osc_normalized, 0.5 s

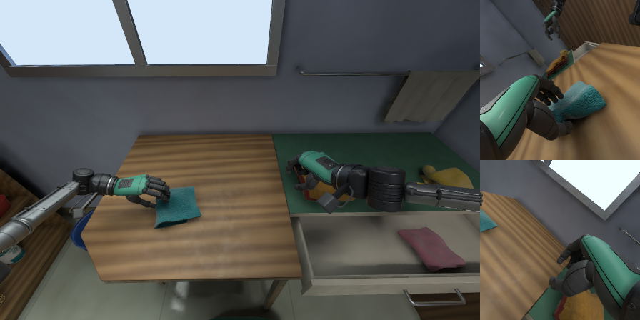R 448 -148 971, 30 24 -92, 83 41 38, 17, tips 15 24 124, 15 69 125, 7 44 74, -10 40 66, -21 40 59. L 471 272 821, 4 -53 -85, -6 85 -53, 46, tips 15 -16 124, 21 -77 125, 4 -77 125, -12 -78 121, -28 -80 110. Base. Head 0 41. Camera 109 0 1376, 71 0 -70, 0 -100 0

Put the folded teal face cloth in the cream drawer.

[0.000, 0.000, 0.000, 0.000, 0.000, 0.000, 0.65, 0.000, 0.000, 0.000, 0.000, 0.000, 0.000, 0.000, 0.000, 0.000, 0.000, 0.000, 0.000, 0.000, 0.000, 0.000, -0.016, 0.210, 0.093, -0.030, 0.000, 0.060, 0.03, 0.000, 0.000, 0.000, 0.000, 0.000, 0.000, 0.000, 0.000, 0.000, 0.000, 0.000, 0.000, 0.000, 0.000, 0.000, 0.000, 0.000, 0.000, 0.000, 0.000]
